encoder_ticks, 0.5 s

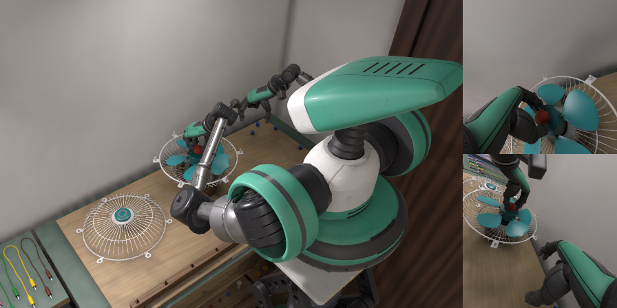R joints 34 45 -24 96 65 -73 -17, 526 -242 233, 0 1 -100, 77 64 1, 76, tips 15 1 124, 24 92 125, 6 92 125, -10 40 66, -21 39 60. L joints 50 6 -55 83 7 -96 69, 543 -4 204, 0 1 -100, -94 -34 0, 24, tips 16 -27 124, 24 -66 125, 6 -67 124, -10 -43 56, -22 -42 51. Torso joints 399. Base. Camera -349 637 1159, 56 -49 -67, -64 -77 4
2433,2566,1772,3139,2793,1223,1853,76,15,1,124,24,92,125,6,92,125,-10,40,66,-21,39,60,2615,2118,1417,2990,2133,960,2834,24,16,-27,124,24,-66,125,6,-67,124,-10,-43,56,-22,-42,51,399,0,0,2048

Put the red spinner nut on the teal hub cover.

2434,2567,1773,3139,2794,1222,1853,77,15,0,124,24,93,125,6,92,125,-10,40,66,-21,39,59,2624,2281,1440,3040,2539,1273,2180,9,16,-40,121,23,-58,123,6,-58,121,-11,-42,56,-21,-42,51,398,0,0,2048
